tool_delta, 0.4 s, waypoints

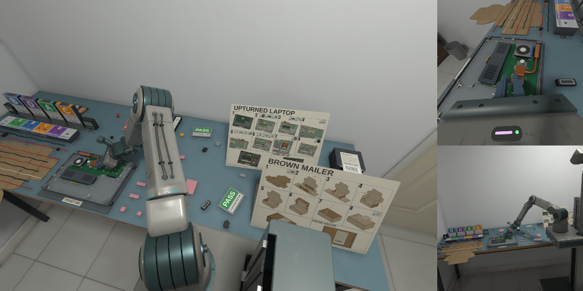R -553 757 550, -83 56 -6, -7 0 100, 12. Base. Head -74 49. Camera 816, 0 75 66, 100 0 0

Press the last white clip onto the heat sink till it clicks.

R500511508500500500490
